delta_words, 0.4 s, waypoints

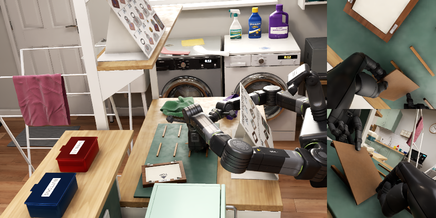R 85 951 1615, -38 81 -45, -79 -54 -29, 0, tips 22 44 81, 17 47 124, 6 43 75, -10 40 66, -23 39 60. L 66 897 1489, 17 60 78, 9 -80 60, 0, tips 16 -39 124, 24 -52 125, 7 -52 125, -10 -40 62, -21 -39 55. Base. Camera 975, -4 43 90, 100 9 0

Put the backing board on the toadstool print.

R right 1 up 3 away 1 tipaway 0t500500500i500500500m500500500r500500501l500500500 L up 4 away 2 ccw 1t502485494i498508496m498507496r500500497l500500498 B500500500
